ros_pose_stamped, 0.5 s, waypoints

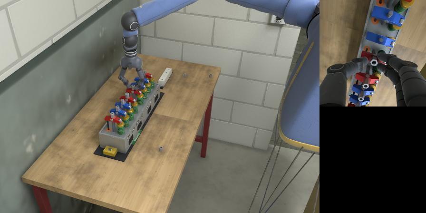R 916 -178 205, -1 1 -100, -96 -28 0, 23, tips 0 -23 177, 15 22 178, -15 22 178. Base. Camera 251 1156 1162, 29 -75 -60, -93 -36 0
pose: {position: {x: 0.9164, y: -0.1779, z: 0.2046}, orientation: {x: -0.799, y: 0.602, z: 0.004, w: 0.001}}
gripper: {position: 0.0226}
thumb: {thumb_x: 0.0000, thumb_y: -0.0233, thumb_z: 0.1770}
index: {index_x: 0.0152, index_y: 0.0216, index_z: 0.1779}
middle: {middle_x: -0.0152, middle_y: 0.0220, middle_z: 0.1784}
base: {forward: 0.0000, left: 0.0000, turn_left: 0.000}

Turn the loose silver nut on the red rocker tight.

pose: {position: {x: 0.9152, y: -0.1757, z: 0.2054}, orientation: {x: -0.952, y: 0.305, z: 0.002, w: 0.003}}
gripper: {position: 0.0119}
thumb: {thumb_x: 0.0000, thumb_y: -0.0149, thumb_z: 0.1744}
index: {index_x: 0.0152, index_y: 0.0164, index_z: 0.1763}
middle: {middle_x: -0.0152, middle_y: 0.0154, middle_z: 0.1764}
base: {forward: 0.0001, left: 0.0000, turn_left: 0.000}
